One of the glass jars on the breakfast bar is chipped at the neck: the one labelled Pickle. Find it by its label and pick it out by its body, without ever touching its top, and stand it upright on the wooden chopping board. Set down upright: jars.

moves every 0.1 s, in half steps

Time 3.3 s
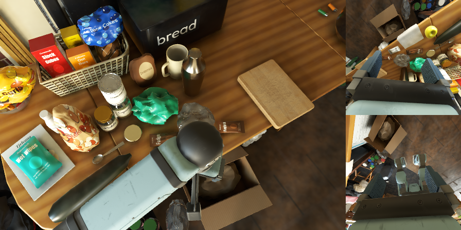C566 R619651276500600500597500474094e711620239 L510642279500600500403500526094e433621219

L500500500500500500485
L489506504502506501500
L470514513507516505500
L451524523513536510500
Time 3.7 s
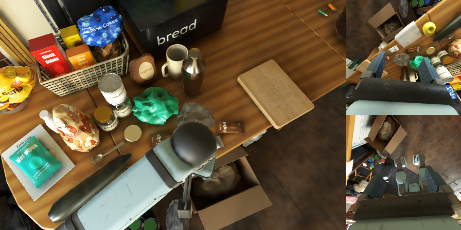C566 R619651276500600500596500474094e711620239 L505644281497600504406496535079e432623218

L436532532520556515500
L423536537523570523500
L413540541524580530500
L408542543523584538500
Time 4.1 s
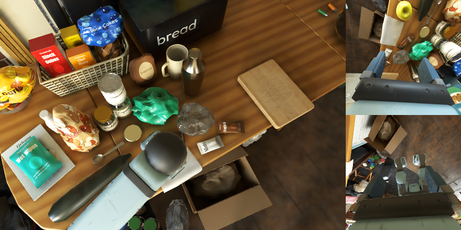C566 R619651276500600500596500474094e711620239 L488652290487596525442472577079e429636209

L408542543521582544500
L410542542519578547500
L409544544517578553500
L411546545513574560500e499542447
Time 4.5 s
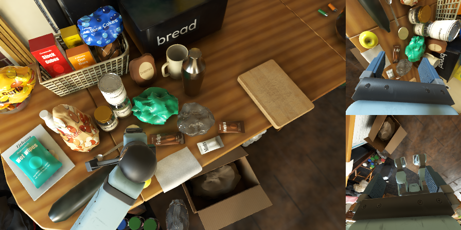C566 R619651276500600500596500474094e711620239 L467662299475584548509452587079e427647197

L416550544512570564500e500534450
L424556546508566567500e499520456
L430562546506562572500e499506467
L444562544504556571500e498496480
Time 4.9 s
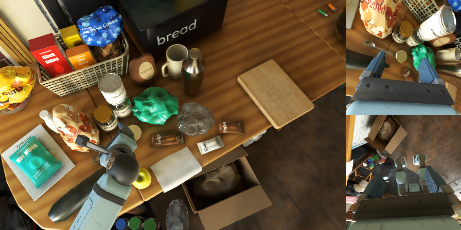C566 R619651276500600500596500474094e711620239 L451675310465565567570470565079e427652188

L460560537503548569500e498490490
L473554532502536555500e497476507
L483548525499522537500e496470515
L492532514500512520500e498478514
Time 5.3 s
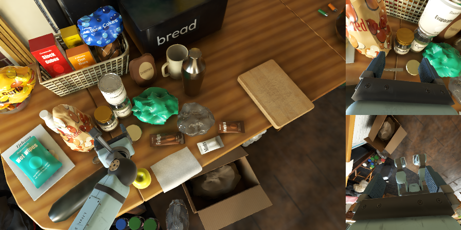C566 R619651276500600500596500474094e711620239 L446686316461551577589499546079e426647189

L498512506e499490506
Le499496502
hold
hold
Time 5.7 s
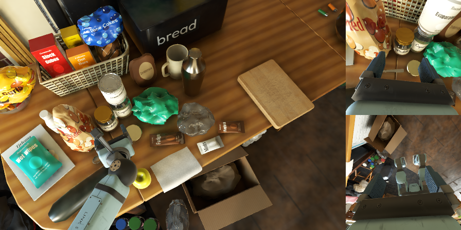C566 R619651276500600500596500474094e711620239 L446687316461550577589500545079e426646189

L494508508500502500500
L485522520500506500500e499480517
L477536529500510500500e499466528
L472542534500512500500e500466530
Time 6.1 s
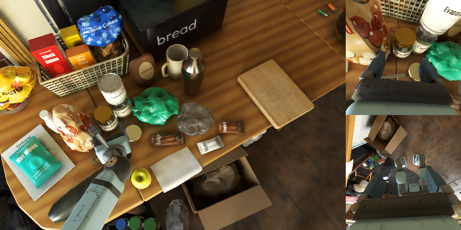C566 R619651276500600500596500474094e711620239 L442692321466550580592500540079e426641193

L475542537500512500500e502472536
L477538538500514500500e504478541
L481536535500514500500e506484542
L483532534500512500500
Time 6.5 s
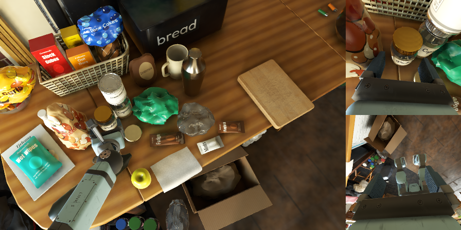C566 R619651276500600500596500474094e711620239 L437701330474550583595500530079e427636202

L487524531500510500500
L488520528500510500500
L491518522500508500500
L494514519500506500500
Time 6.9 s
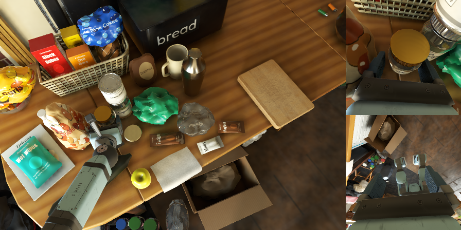C566 R619651276500600500596500474094e711620239 L435705336479550584597500524079e429635209

L497508512500504500500
hold
hold
L500498500500500500484
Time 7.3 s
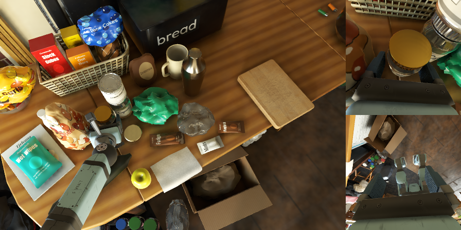C566 R619651276500600500596500474094e711620239 L435706337480550584597500523079e429635211

hold
hold
hold
hold
L501494498
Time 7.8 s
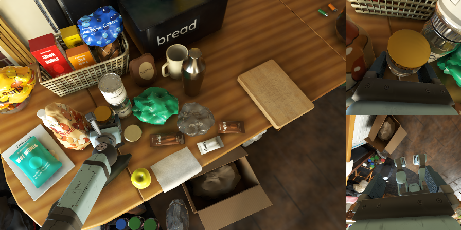C566 R619651276500600500596500474094e711620239 L435706337480550584597500522071e429635211

L501482494
L504466486
L506454481
L507440473
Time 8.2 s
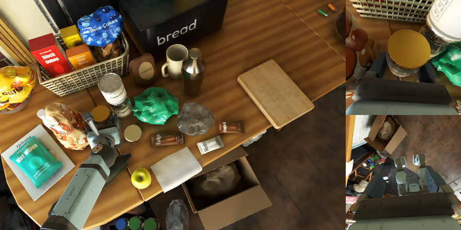C566 R619651276500600500596500474094e711620239 L435699333480550584597500523071e428636205

L509434465
L511438459
L511442459
L509450463
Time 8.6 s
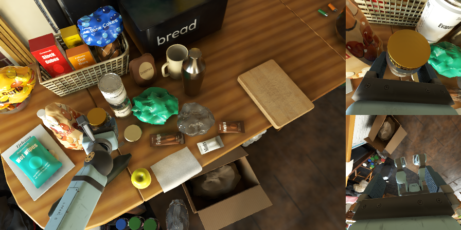C566 R619651276500600500596500474094e711620239 L437686324480550584597500523071e426636192

L507458468
L504470480
L501486492
hold
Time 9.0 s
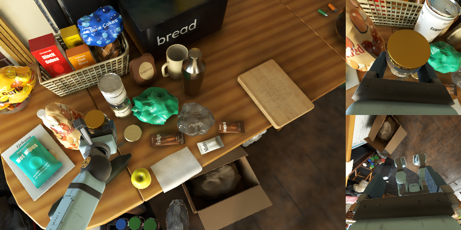C566 R619651276500600500596500474094e711620239 L438681321480550584597500523071e425636187

L502498501
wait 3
L503496499
hold
hold
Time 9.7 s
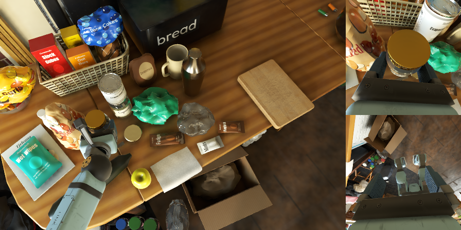C566 R619651276500600500596500474094e711620239 L438681321480550584597500523071e425636187

L505496498
L526496500502502501500
L550496504
L576496506500504500500e502504525
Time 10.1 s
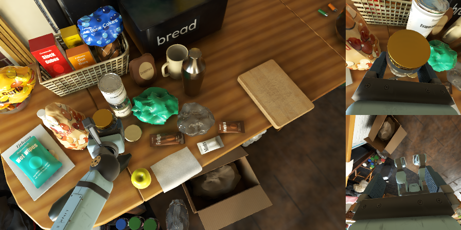C566 R619651276500600500596500474094e711620239 L446681322481550585598500521071e425636188

L593496507500506500500e504506532
L601496508500508500500e504500541
L605498510501510498500e507496549
L607498513503512499500e509494556
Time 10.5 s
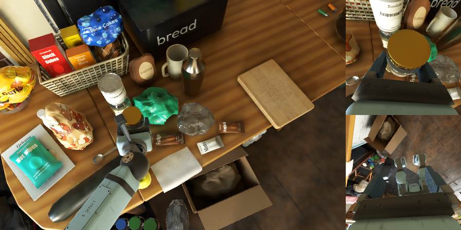C566 R619651276500600500596500474094e711620239 L469681324487550586599500515071e426636197

L607496515502512501500e513494562
L607498515500512500500
L608496518500512500500
L606496521500512500500
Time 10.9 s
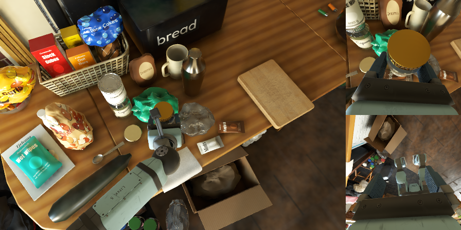C566 R619651276500600500596500474094e711620239 L490681327494550586600500507071e430634213

L605498523500514500500
L605498525502514501500e533488581
L602496526502512501500e541486583
L604496527500512500500e545488582
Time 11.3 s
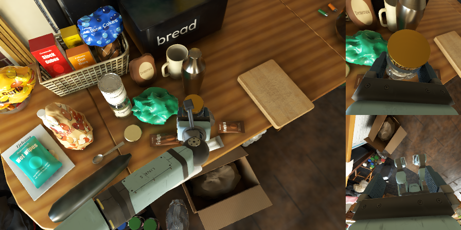C566 R619651276500600500596500474094e711620239 L516681334503550586600500496071e438632231

L603500529500512500500e550490580
L601498532503512499500
L601498534503512499500
L600500536500512500500
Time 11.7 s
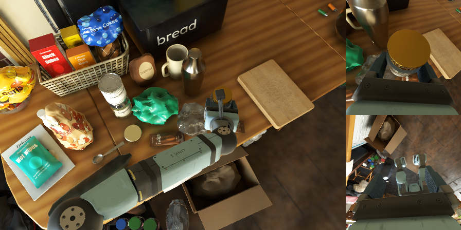C566 R619651276500600500596500474094e711620239 L539682341511550586599500487071e450630249

L599502538500512500500
L598502540502512501500
L597504542502514501500e572496561
L597506544501514498500e577496559
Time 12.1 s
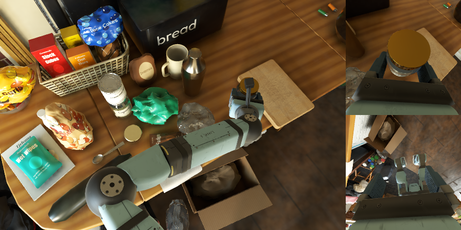C566 R619652276500600500597500474094e711621239 L561683351520550584597500477071e466630264

L594506545501512498500
L593506546502510501500
L591510546502510501500
L586516543501508498500
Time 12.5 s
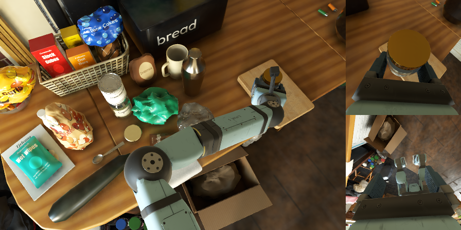C566 R619651276500600500596500474094e711620239 L582686361526550582595500469071e485631276

L576524537501506498500
L558534527502504501500
L542540520502504501500
L525542513
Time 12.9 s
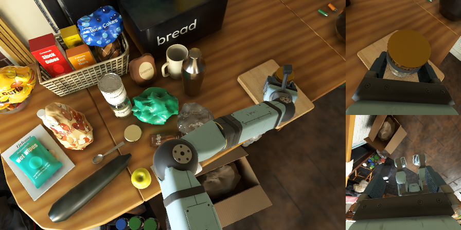C566 R619651276500600500596500474094e711620239 L594693367529550581594500466071e499636281

L512538507
L506528502
L500518500
hold
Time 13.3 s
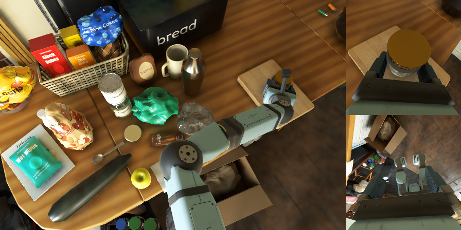C566 R619651276500600500596500474094e711620239 L596700368529550582594500466071e502641282

L501502498
L500502500
hold
L500498500
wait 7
L500498500500500500521
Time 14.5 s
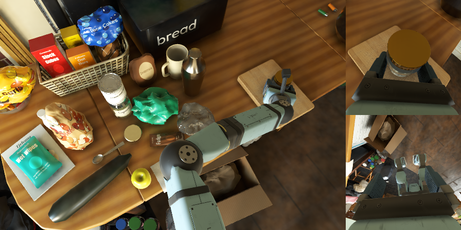C566 R619651276500600500596500474094e711620239 L596700368529550582594500466071e503641282

L500500500
hold
hold
hold
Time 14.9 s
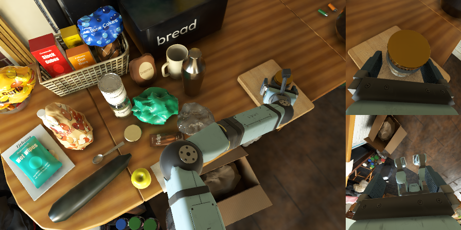C566 R619651276500600500596500474094e711620239 L596700368529550582594500466092e503641282

L496494489
L491486475
L486474461
L482464451
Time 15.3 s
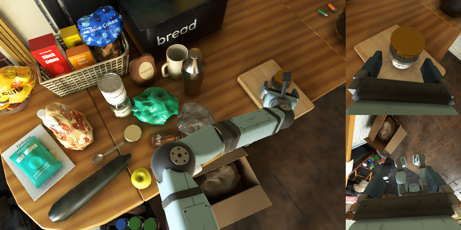C566 R619651276500600500596500474094e711620239 L594696361529550582594500466092e498639281

L479456443
L479450437
L481448442
L484450450
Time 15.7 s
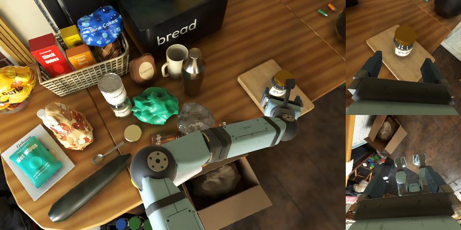C566 R619651276500600500596500474094e711620239 L589685348529550582594500466092e487633277

L487456460
L487460468
L493474482
L499490493
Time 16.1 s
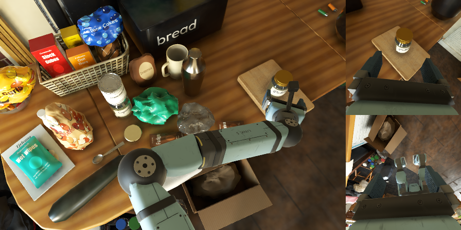C566 R619651276500600500596500474094e711620239 L587678342529550582594500466092e482629274

L501500498
hold
hold
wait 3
L499502502
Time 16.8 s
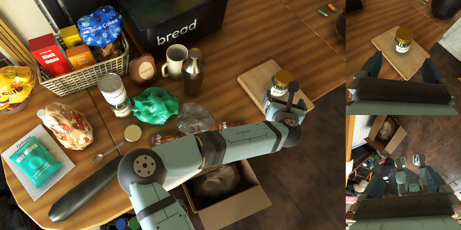C566 R619651276500600500596500474094e711620239 L587678342529550582594500466092e482629274

hold
L500500500
hold
hold
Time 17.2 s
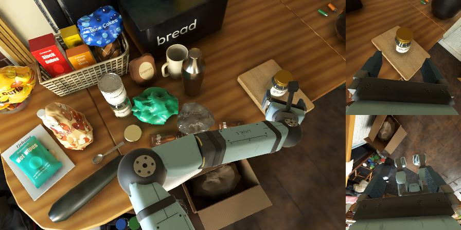C566 R619651276500600500596500474094e711620239 L587678342529550582594500466092e482629274

hold
hold
hold
hold
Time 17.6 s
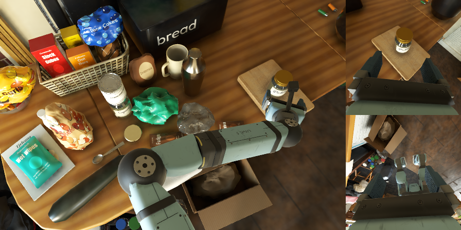C566 R619651276500600500596500474094e711620239 L587678342529550582594500466092e482629274

done
